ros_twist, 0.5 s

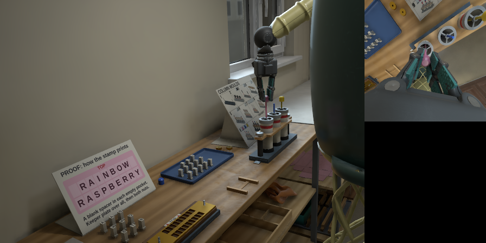R 628 -305 256, 0 0 -100, -56 -83 0, 18. Camera -252 756 558, 78 -56 -27, -60 -79 -8

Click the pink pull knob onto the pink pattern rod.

twist: {linear: {x: -0.001, y: -0.001, z: -0.074}, angular: {x: 0.00, y: 0.00, z: 0.00}}
gripper: {position: 0.008}
